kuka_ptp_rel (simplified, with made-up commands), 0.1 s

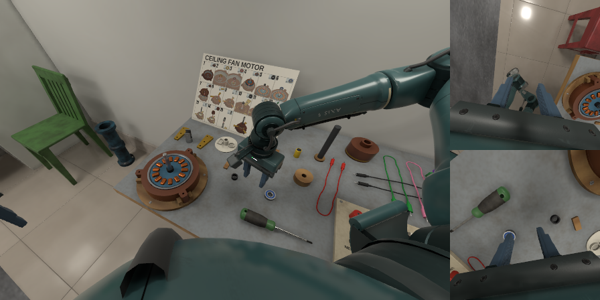R joints 104 53 -118 126 -93 71 -49, 356 -201 86, 0 1 -100, 86 50 1, 45. L joints 132 80 -127 129 -82 90 -89, 331 328 182, 0 0 -100, 70 -71 1, 46. Torso joints 395. Base. Head -18 46. Camera 106 -26 505, 66 -22 -72, -32 -95 0

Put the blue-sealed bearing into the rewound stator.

R: PTP_REL {A1 -1.05, A2 2.89, A3 -1.45, A4 1.09, A5 -2.63, A6 -0.72, A7 -1.10}
L: PTP_REL {A1 -0.03, A2 0.00, A3 -0.02, A4 -0.06, A5 -0.01, A6 -0.03, A7 -0.06}
